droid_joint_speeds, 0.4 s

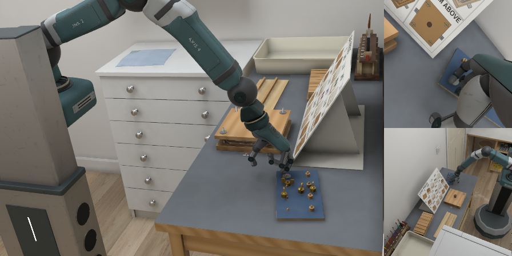R joints 85 60 85 15 0, 127 -598 29, -2 27 -96, 8 -96 -28, 42, tips 15 7 119, 15 86 119, 6 44 74. Torso joints 723. Base. Camera -950 -848 711, 83 35 -44, 33 -93 -12

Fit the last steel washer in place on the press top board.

[-0.02, 0.02, -0.04, 0.01, 0.00, 0.56, 0.000, 0.000, 0.000, 0.000, 0.000, 0.000, 0.000, 0.000, 0.000, 0.000, 0.000, 0.000, 0.000]
